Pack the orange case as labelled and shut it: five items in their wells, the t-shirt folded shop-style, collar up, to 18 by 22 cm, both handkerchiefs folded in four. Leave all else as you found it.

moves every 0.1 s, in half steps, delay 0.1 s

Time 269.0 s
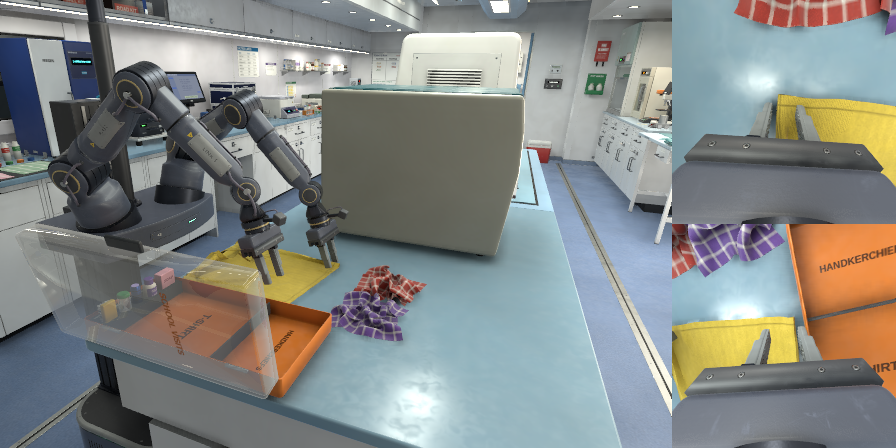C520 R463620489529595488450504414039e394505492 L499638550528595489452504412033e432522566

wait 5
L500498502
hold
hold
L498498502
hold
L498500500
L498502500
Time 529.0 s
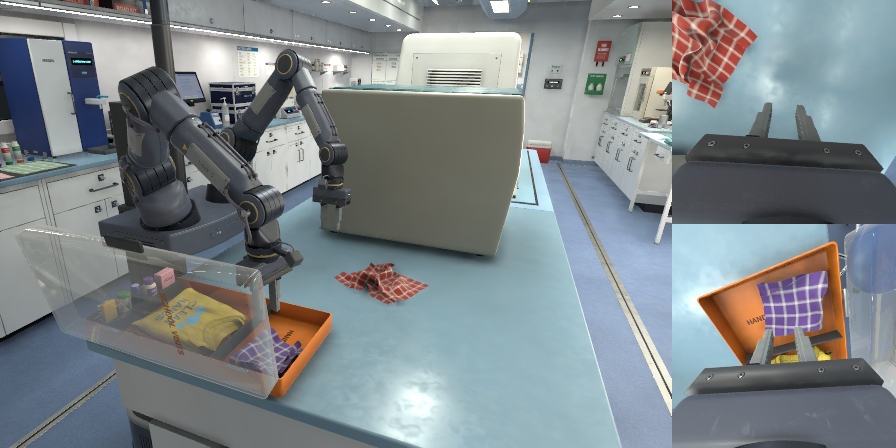C520 R467613443501600502436502423030e410507468 L497613562497600493409500541034e466493605

R518490555500534500500 L489498509498502502500
R518492555502534500500 L487498509498504500500
R520494555502532500503 L487498509
R520494555500532500500 L487498509500502500500
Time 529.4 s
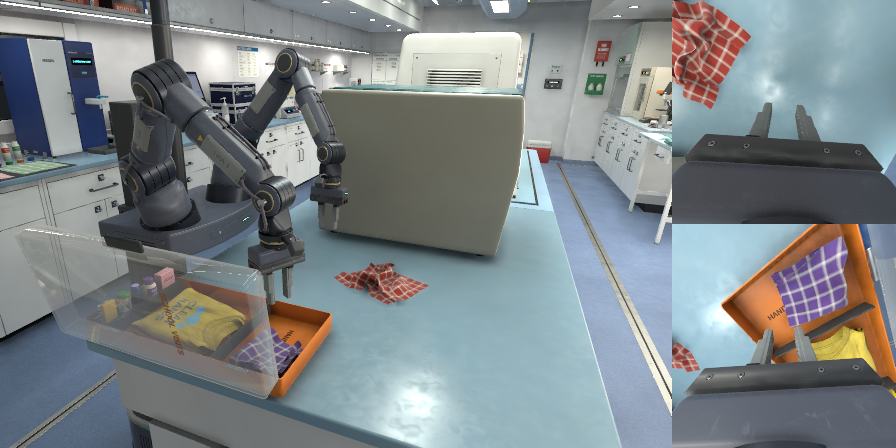C520 R472612454501600503419502442030e414504474 L494612564496600491409500542034e465492607

R520494557500534500500 L487500509498502500500
R520496555502534502500 L487498509498504500500
R520496555502532502500 L487498509
R520496557502534500500 L487498509498502500500
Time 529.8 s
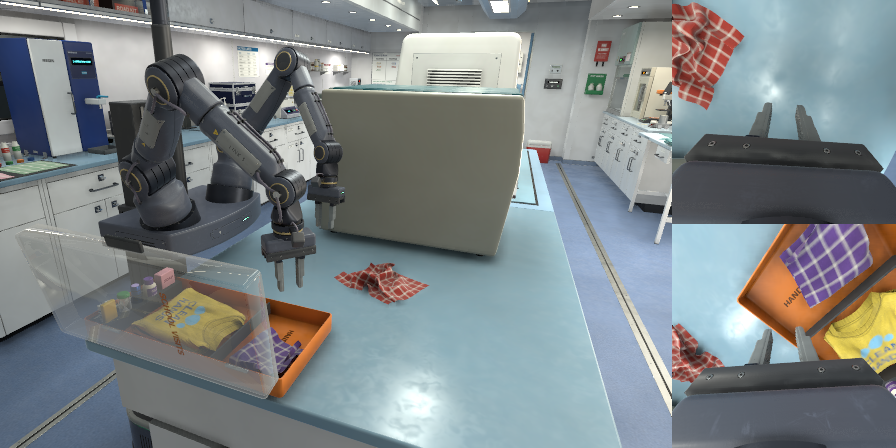C520 R477611467501600503407502465033e419502481 L492612566496599491410501544034e464491608

R520498555500534500500 L487500509498502500500
R522500558500534500500 L485500509
R522500558500532500500 L485498509500502500500
R520500557500532502500 L485498509
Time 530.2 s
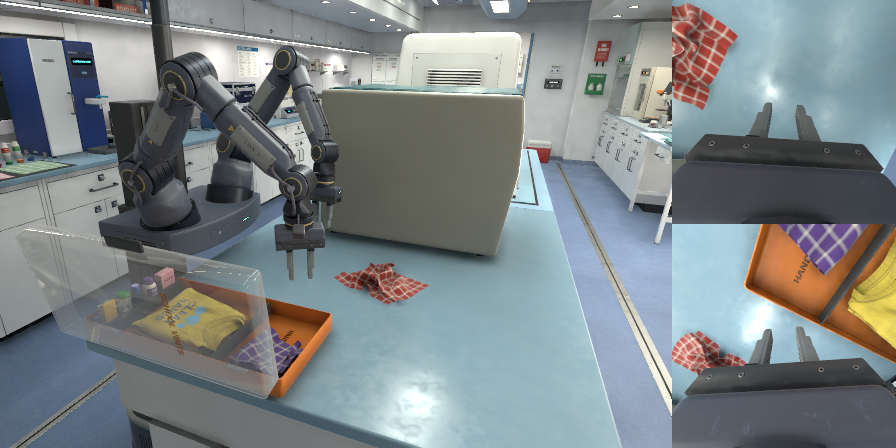C520 R482611479501600503401502489033e423500488 L489612567496599490411501545034e463491610

R520500555500534502500e524502530 L483498511
R522502558500534500500 L483500511
R522504556500532500500 L483500511
R522506558500534500500 L483498511
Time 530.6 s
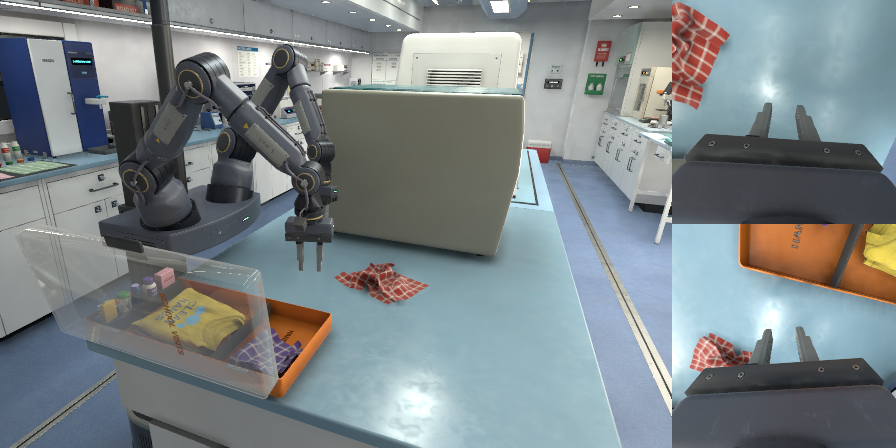C520 R488612492501600502402501518033e429500495 L486612570496599490411501546034e462489611

R522504556500534500500 L483498511
R522506558500534502500 L481498509
R522508558500534502500 L481500509
R522510558500534500500 L483500509
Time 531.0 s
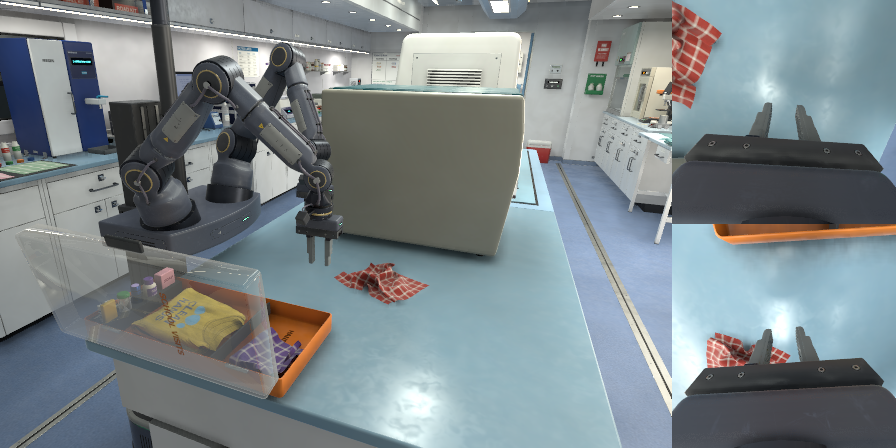C520 R492614503500600502408500540033e435502505 L483612571496599490411501546034e460488612

R524512558500532500500 L483498509
R524514560500532500500 L483498509
R524516562500534500500 L486498507
R526518562500534500500 L486500505
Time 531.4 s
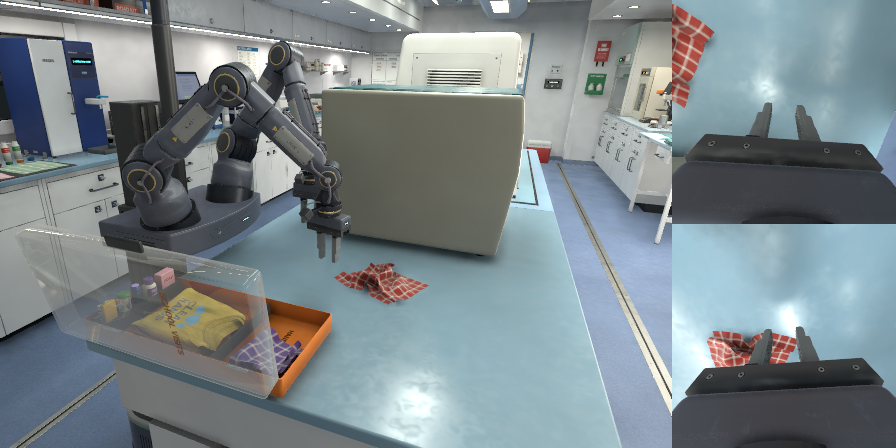C520 R498617516501600502421500561033e440505515 L480612573496599490411501546034e459487613

R528524562500532502500 L488500505
R525536552498526502500 L490498503
R521544541498520500500 L492498501
R516538531498514500500 L494498502
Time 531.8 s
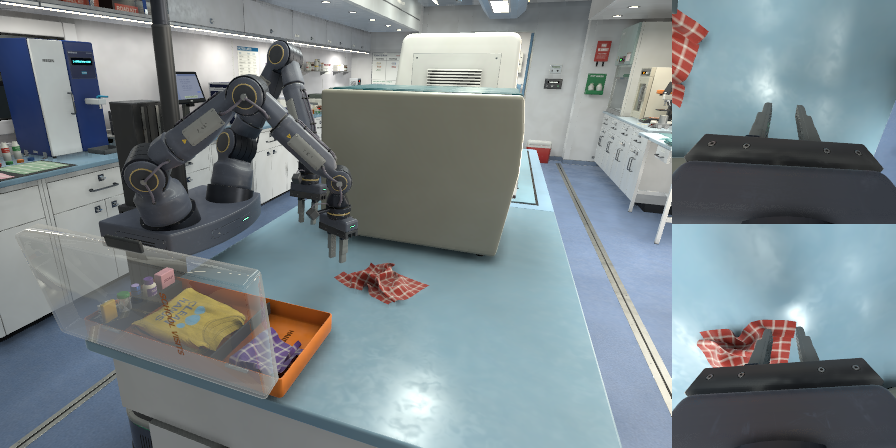C520 R504625527500600501435499576033e447512526 L478612574496599490411501546034e458487613

R511526521498510500500
R505514512
hold
hold
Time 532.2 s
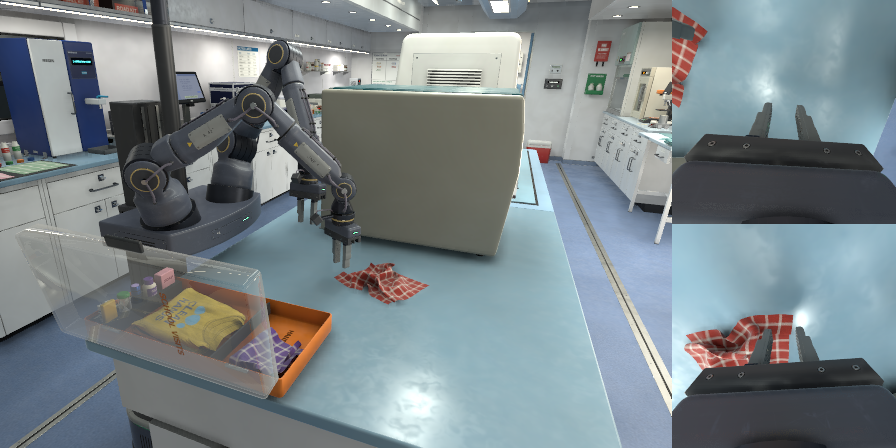C520 R506629530499600500439500579033e449516529 L478612574496599490411501546034e458487614

hold
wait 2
R496500498
L496498500
R496498498
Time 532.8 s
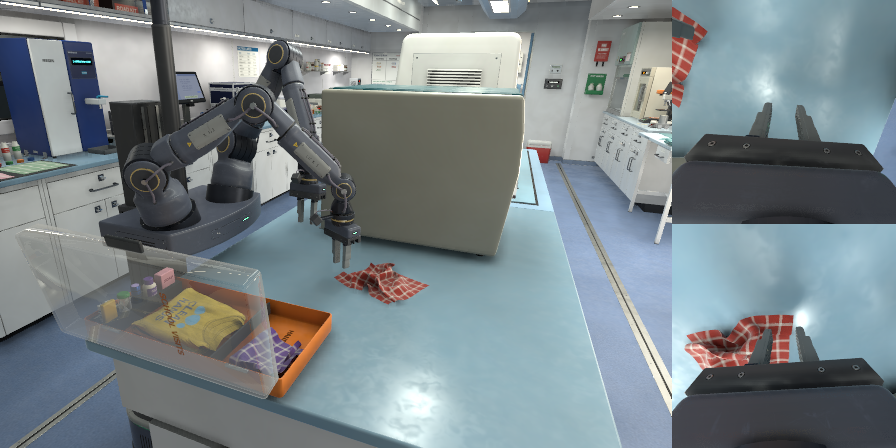C520 R506629530500600500439500579033e449516529 L477612574496599490411501546034e458486614

hold
hold
hold
R498506500500502500500
R498512498
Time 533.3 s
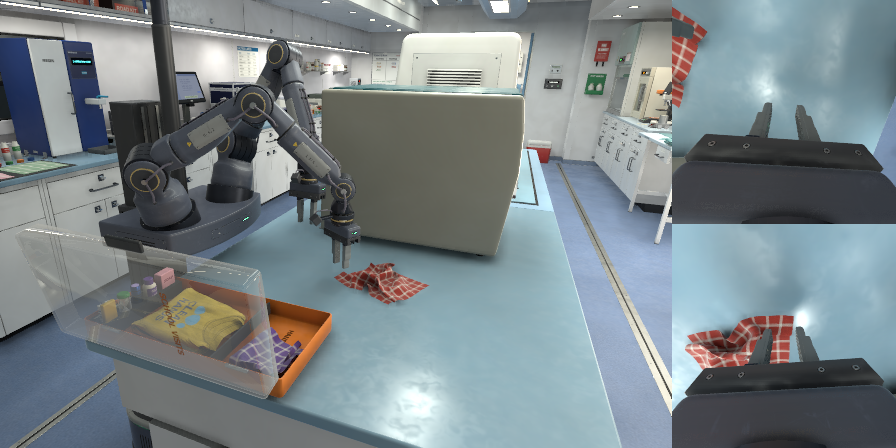C520 R505629530500600500439500579033e449516529 L477612574496599490411501546034e458486614

R498520498500502498500
R500522498502504498500
R500524496
R498526496500504500500
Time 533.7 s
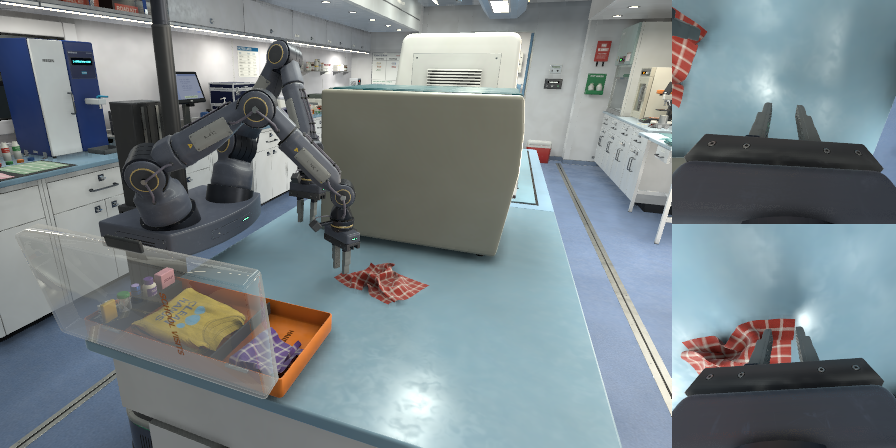C520 R506634529500600501441500581033e451519528 L477612574496599490411501546034e458486614

R498524498e508518495
R500516498500504498500
R498512498
R498508500500502500500
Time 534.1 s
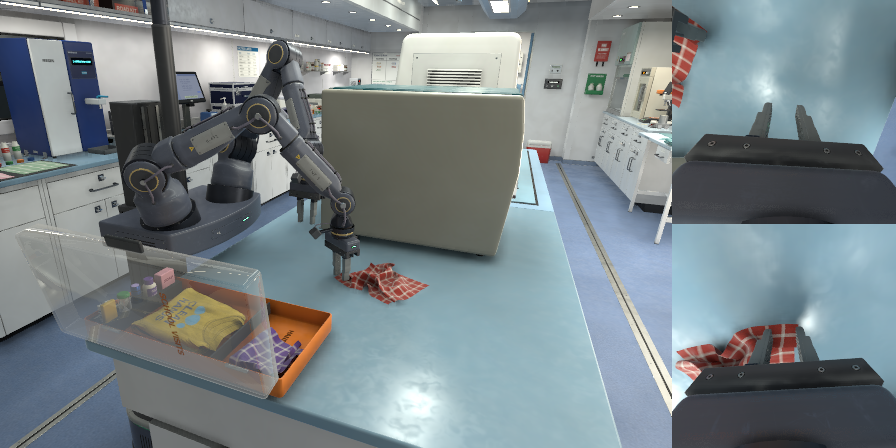C520 R506639529500600500443500582033e452522528 L477612574496599490411501546034e458486614

R498504500
R498500500500500500497
hold
hold
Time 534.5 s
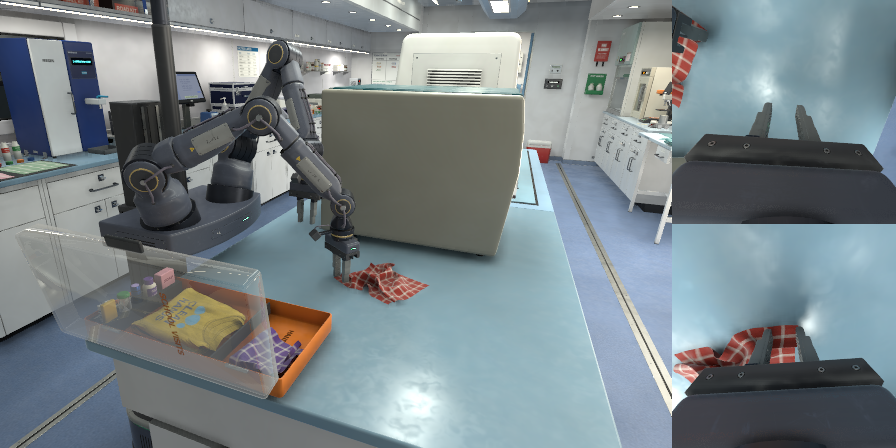C520 R506639529500600500443500582031e452523528 L477612574496599490411501546034e458486614

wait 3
R498500500
R498502500500500500503
R498504500
R498506500
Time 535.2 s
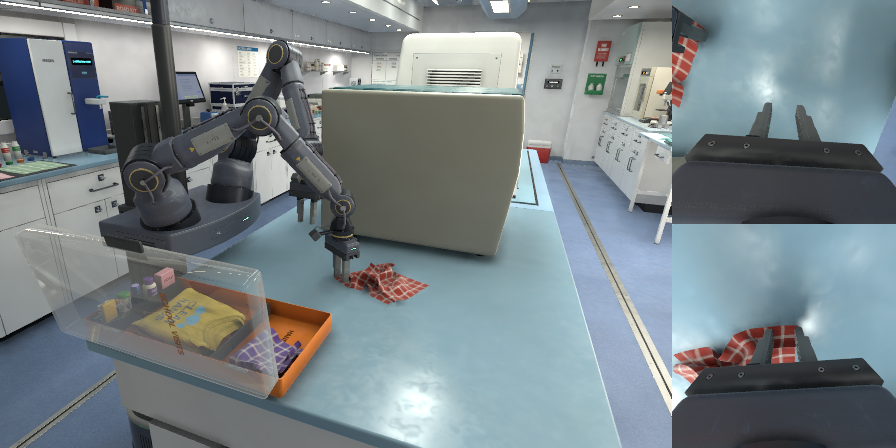C520 R506640529500600500443500582030e452523528 L477612574496599490411501546034e458486614

hold
hold
R498504500500500500493
hold
hold
